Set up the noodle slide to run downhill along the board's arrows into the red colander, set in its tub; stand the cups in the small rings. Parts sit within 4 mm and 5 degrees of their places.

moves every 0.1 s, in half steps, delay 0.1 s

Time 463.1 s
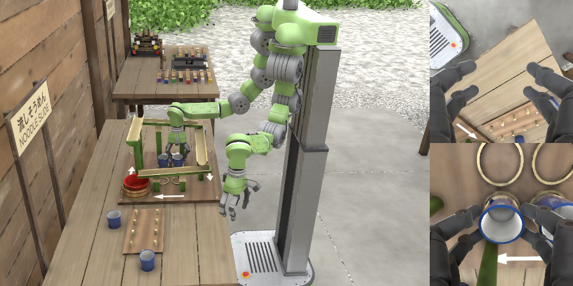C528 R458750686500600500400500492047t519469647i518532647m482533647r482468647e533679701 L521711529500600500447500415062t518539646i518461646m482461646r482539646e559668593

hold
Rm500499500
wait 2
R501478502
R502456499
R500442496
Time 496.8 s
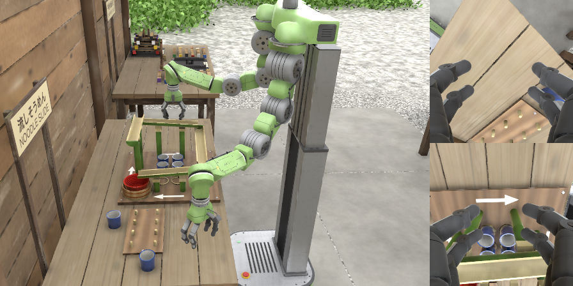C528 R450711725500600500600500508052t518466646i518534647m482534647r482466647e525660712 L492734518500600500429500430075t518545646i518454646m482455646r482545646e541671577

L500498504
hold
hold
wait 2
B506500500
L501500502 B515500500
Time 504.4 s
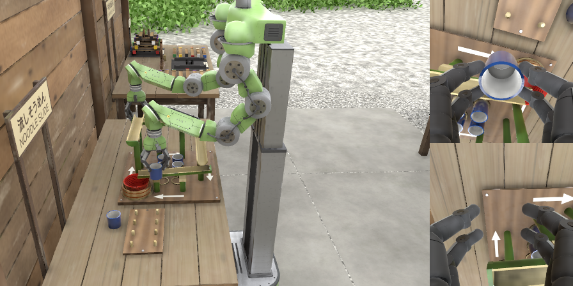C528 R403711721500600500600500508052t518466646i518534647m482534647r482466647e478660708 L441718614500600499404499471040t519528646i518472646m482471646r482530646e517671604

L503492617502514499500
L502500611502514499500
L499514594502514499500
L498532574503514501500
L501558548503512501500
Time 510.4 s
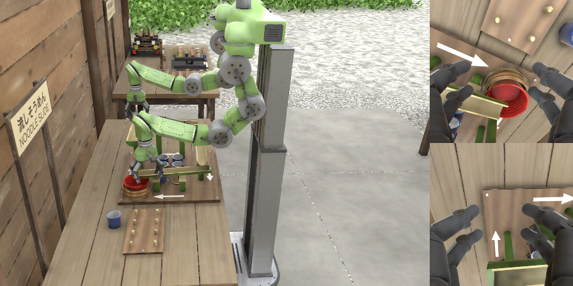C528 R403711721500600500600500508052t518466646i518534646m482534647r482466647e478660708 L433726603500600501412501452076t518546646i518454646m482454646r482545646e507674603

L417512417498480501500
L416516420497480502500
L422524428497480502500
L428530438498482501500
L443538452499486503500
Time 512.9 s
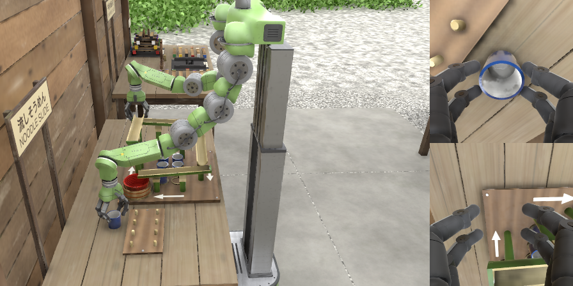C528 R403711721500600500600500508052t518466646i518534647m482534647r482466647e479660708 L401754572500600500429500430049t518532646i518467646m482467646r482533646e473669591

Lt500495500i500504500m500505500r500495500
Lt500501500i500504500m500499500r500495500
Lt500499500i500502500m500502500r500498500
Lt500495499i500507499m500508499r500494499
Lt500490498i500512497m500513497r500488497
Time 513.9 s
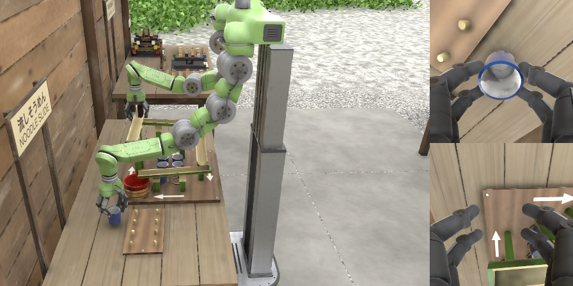C528 R403711721500600500600500508052t518466646i518534646m482534647r482466647e479660708 L402747573500600500429500430041t518528646i518471646m482471646r482528646e475670592

L560428553500514500500
L572432562502516499500
L579440569502518499500
L580446575501518497500
L580452578501518497500
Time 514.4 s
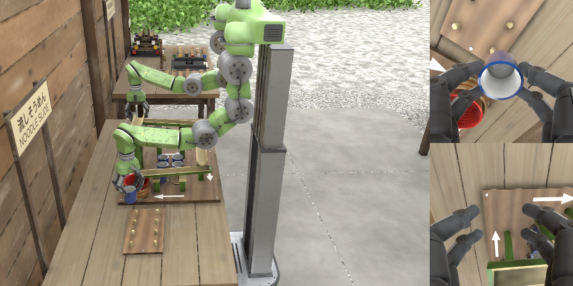C528 R403711721500600500600500508052t518466646i518534646m482534647r482466647e479660708 L419730588499600500420499440041t518528646i518471646m482471646r482528646e493673599

L579454581501518497500
L577458585502518499500
L573462589502518499500
L568466597501520497500e548490506
L562472603501520497500e534490503
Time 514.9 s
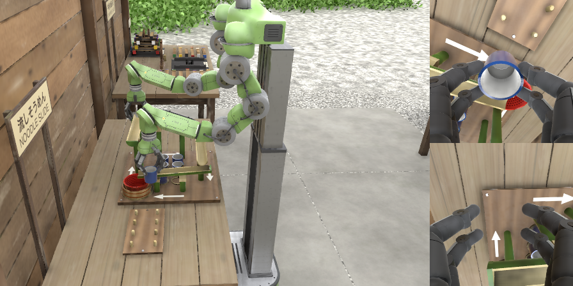C528 R403711721500600500600500508052t518466646i518534647m482534647r482466647e478660708 L437719609499600499412499453041t518528646i518471646m482471646r482528646e513671604

L553478608503522498500e523492500
L550486610503522498500
L547494609501524497500
L547504605501524497500
L542518589503522498500
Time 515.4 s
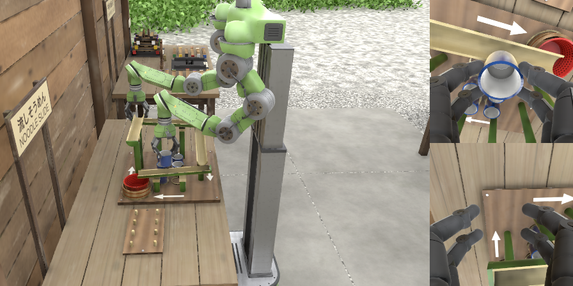C528 R403711721500600500600500508052t518466646i518534647m482534647r482466647e478659708 L450715636500600499404499471041t518528646i518471646m482471646r482528646e519669604

L540536570503520498500
L539560544502520499500
L535580528503520501500
L528588511503516501500
L520584502502510499500
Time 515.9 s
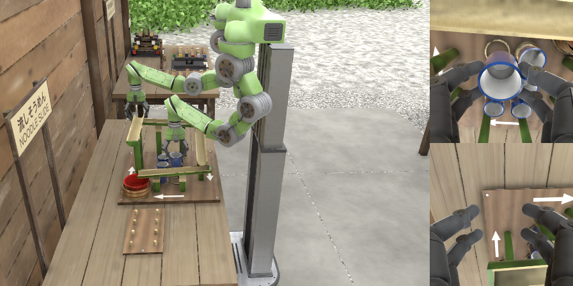C528 R403711721500600500600500508052t518466646i518534647m482534647r482466647e478659708 L459729650500600500401500489040t519527646i518471646m482471646r482528646e520673604

L511570498500506500500
L506554499
L502528499501500502500
L502510499
hold
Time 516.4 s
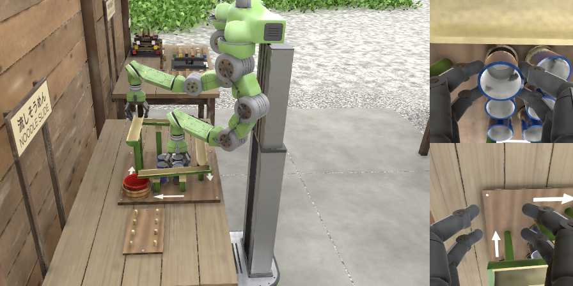C528 R403711721500600500600500508052t518466646i518534647m482534647r482466647e478659708 L461743650501600499400500492040t519527646i518471646m482471646r482528646e521677603

hold
L502510499
L502522499
L502528499
L502526499
L502520499
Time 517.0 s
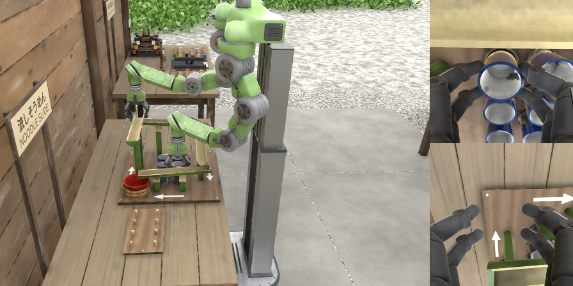C528 R403711721500600500600500508052t518466646i518534646m482534647r482466647e478659708 L461747650500600500400500492040t519527646i518471646m482471646r482528646e521678603

L502512499
hold
L502502499
hold
hold
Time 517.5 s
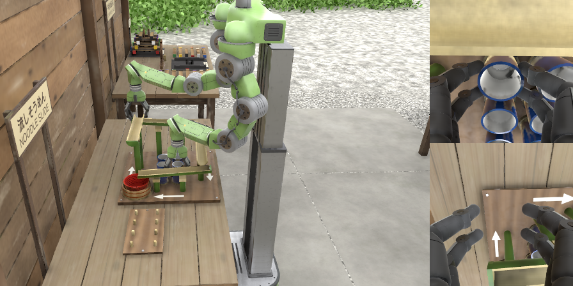C528 R403711721500600500600500508052t518466646i518534647m482534647r482466647e478659708 L461750650500600500400500492040t519527646i518471646m482471646r482528646e521679603

Lt500494499i501510498m501510498r501491498
Lt500498500i500503500m500503500r500497500
Lt500501500i500499500m500499500r500501500
Lt500501500i500499500m500499500r500501500
Lt500502500i500498500m500498500r500502500
Lt500502500i500498500m500498500r500502500
Lt500503500i500497500m500497500r500503500
hold
Lt500502500r500502500
Lt500502500r500502500
L502496499
L502482499
L502468499
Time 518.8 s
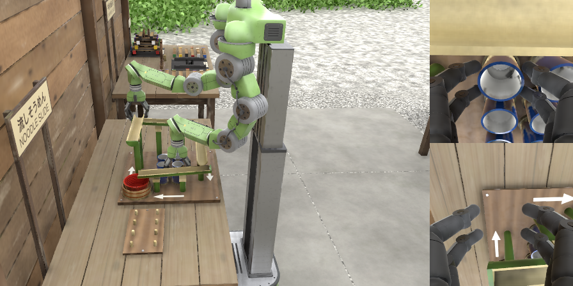C528 R403711721500600500600500508052t518466646i518534646m482534647r482466647e478659708 L461750650500600500400500492051t519533646i518467646m482466646r482533646e521679603

L502462499
L502466499
L502478499
hold
hold
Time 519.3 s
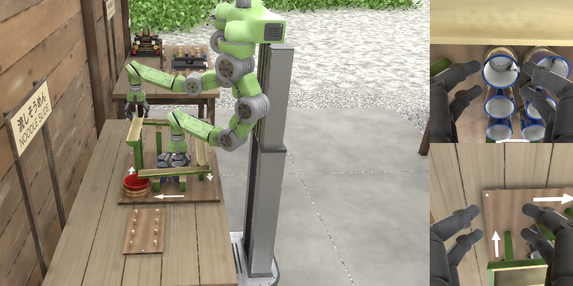C528 R403711721500600500600500508052t518466646i518534647m482534647r482466647e478659708 L461743650500600500400500492051t519534646i518467646m482466646r482534646e522677602

hold
R512490521t500494500i500506500m500505500r500494500 L492476498t500506500i500494500m500494500r500506500
R526480543t500489500i500511500m500511500r500488500 L481450492500498500500t500512500i500488500m500489500r500512500
R537472564t500485500i500515500m500515500r500485500 L472432484500494500500t500515500i500485500m500485500r500515500
R543468575 L470432469500490500500
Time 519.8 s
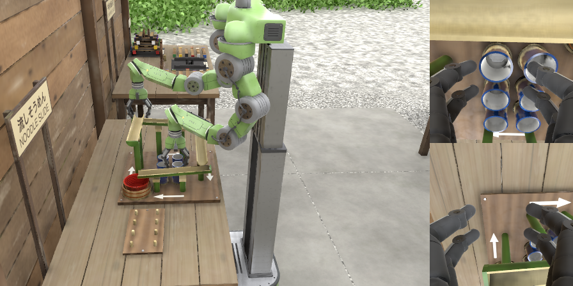C528 R406709727500600500600500508067t518458647i518541647m482541647r482459647e480659709 L458736649500600500400500491067t519542646i518459647m482459647r482541646e521676603

R546464584 L465442449500488500500
R548462588 L465458430500488500500
R548460588 L465474411498488501500
R548460588 L465486400498490501500i500499500
R550462587 L465494392498492501500
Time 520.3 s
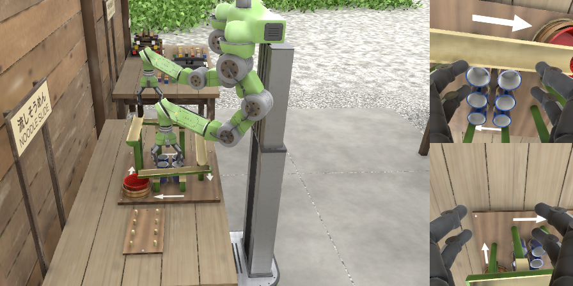C528 R418699749499600500600501508083t518450646i518549647m482550647r482451647e485654715 L449725633500600500402500481083t519550646i518451646m482451647r482549646e520673604

R548462588 L467500391498492501500
R548462588 L470504392498494501500
R548462588 L470506392498494501500
R547462586 L470508392497494499500e470512497
R545462583 L467508391498494501500e463514492
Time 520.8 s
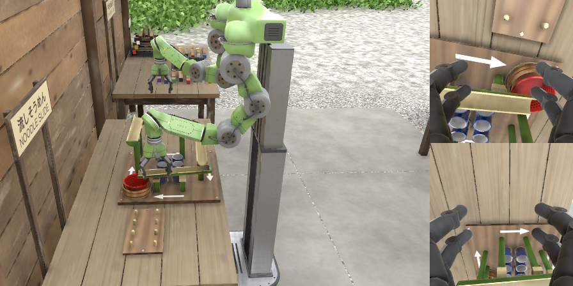C528 R429690772500600499600500508084t518450646i518549647m482550647r482451647e486647723 L441725605500600501403500475083t519550646i518450646m482451647r482549646e518673604

R541468571e498484539 L468510393498496501500e478508495
R534472561 L470508396498496501500
R529478548 L475508408497496499500
R523482538 L478506420497496499500
R514490520 L482506436
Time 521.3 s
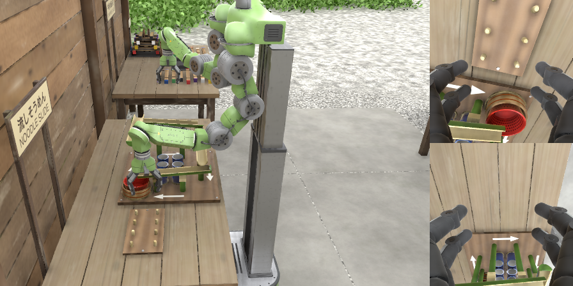C528 R438683789500600499600500508084t518450646i518549647m482550647r482451647e486642732 L433728580501600501404501471083t519550646i518450646m482451647r482549646e507675600

L487504452498498501500
L493502474
hold
hold
hold
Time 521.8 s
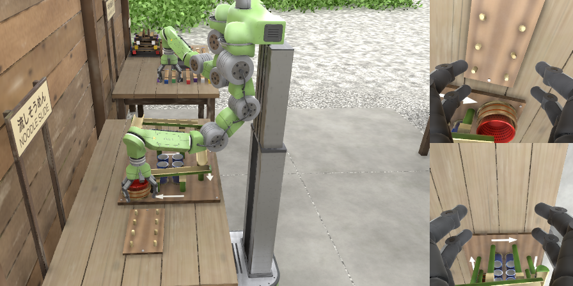C528 R439682790500600500600500508084t518450646i518549647m482550647r482451647e486641733 L430728572501600500405501470083t519550646i518450646m482451647r482549646e502674597

R502498499
hold
R501496495
hold
hold
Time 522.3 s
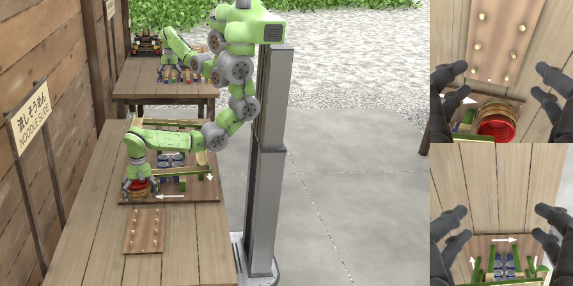C528 R439682790500600500600500508084t518450646i518549647m482550647r482451647e486641733 L430728572501600500405500470083t519550646i518450646m482451646r482549646e503675597

hold
hold
hold
hold
hold
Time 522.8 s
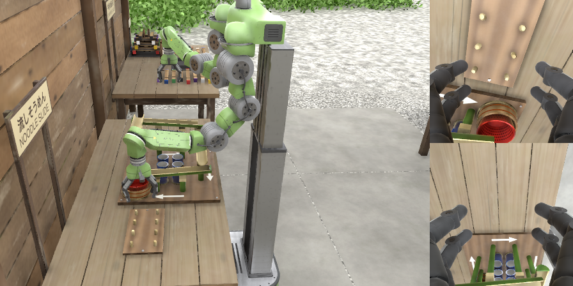C528 R439682790500600500600500508084t518450646i518549647m482550647r482451647e486641733 L431728572500600500405500470083t519550646i518450646m482451646r482549646e503674597

hold
hold
hold
hold
hold
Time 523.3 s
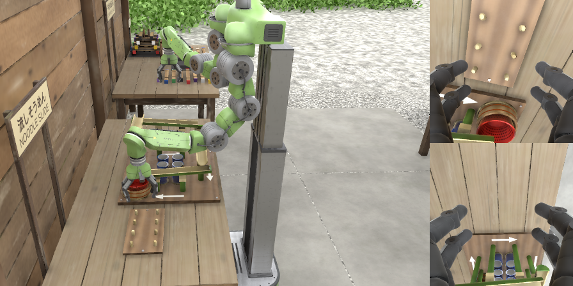C528 R439682790500600500600500508084t518450646i518549647m482550647r482451647e486641733 L430728572500600500405500470083t519550646i518450646m482451646r482549646e503674597

done
